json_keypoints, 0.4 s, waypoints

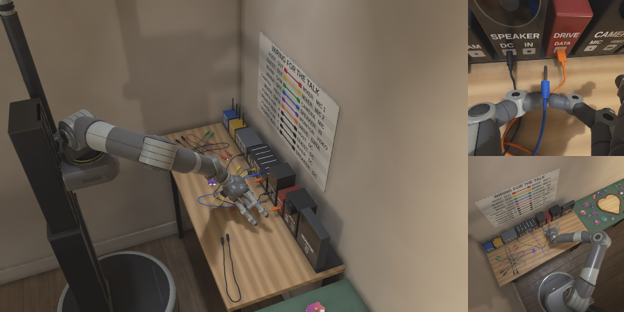R 672 -183 63, 62 -20 -76, -18 -98 11, 6, tips 0 -16 159, 30 108 169, 0 13 160, -30 103 172. Base. Camera 155 -1349 1382, 26 72 -64, 94 -35 -1
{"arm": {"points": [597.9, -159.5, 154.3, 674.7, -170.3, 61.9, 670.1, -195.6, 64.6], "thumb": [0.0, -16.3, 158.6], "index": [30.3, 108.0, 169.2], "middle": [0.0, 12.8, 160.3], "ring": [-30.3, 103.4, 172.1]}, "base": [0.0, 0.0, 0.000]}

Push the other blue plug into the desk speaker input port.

{"arm": {"points": [608.3, -154.8, 127.4, 695.3, -158.3, 44.2, 694.0, -178.1, 46.0], "thumb": [0.0, -1.8, 149.1], "index": [30.3, 99.4, 173.5], "middle": [0.0, -9.7, 145.8], "ring": [-30.3, 100.5, 173.3]}}
